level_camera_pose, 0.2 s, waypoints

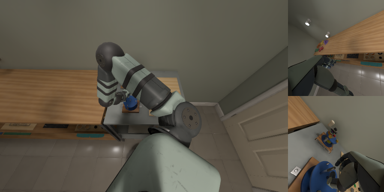R -131 612 409, 9 99 10, 25 -13 96, 10, tips 14 23 90, 14 56 92, 5 36 62, -8 34 55. L -532 313 -29, 0 100 0, 81 0 -59, 81, tips 13 10 103, 18 -89 104, 3 -89 105, -11 -90 102. Base. Head -54 55. Camera 734, 0 82 57, 100 0 0
R467653352509599510525487596010t500500500i500500500m500500500r500500500 L367578243500600500581500441081t500500500i500500500m500500500r500500500 B500500500 E500500

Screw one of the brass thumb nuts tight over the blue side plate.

R467648352510599510525487596010t500499500 E503499
